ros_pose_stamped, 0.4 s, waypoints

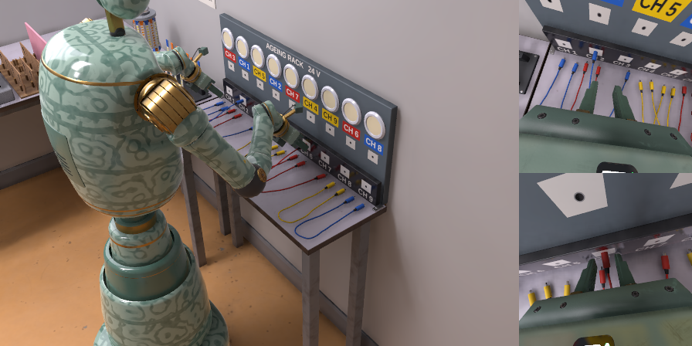R 562 -97 63, 63 -1 -77, -2 -100 0, 33. L 459 241 151, 64 0 -77, -1 -100 0, 28. Base. Camera -422 -1339 1149, 44 67 -60, 81 -58 -5
right_pose: {position: {x: 0.5617, y: -0.0969, z: 0.0626}, orientation: {x: 0.942, y: -0.008, z: 0.336, w: 0.003}}
right_gripper: {position: 0.0331}
left_pose: {position: {x: 0.4592, y: 0.2407, z: 0.1510}, orientation: {x: 0.941, y: -0.003, z: 0.339, w: 0.001}}
left_gripper: {position: 0.0281}
base: {forward: 0.0000, left: 0.0000, turn_left: 0.000}

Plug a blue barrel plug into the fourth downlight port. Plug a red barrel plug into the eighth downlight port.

right_pose: {position: {x: 0.5297, y: -0.1467, z: 0.0827}, orientation: {x: 0.942, y: -0.003, z: 0.336, w: 0.001}}
left_pose: {position: {x: 0.4936, y: 0.1965, z: 0.1099}, orientation: {x: 0.940, y: -0.035, z: 0.340, w: 0.010}}
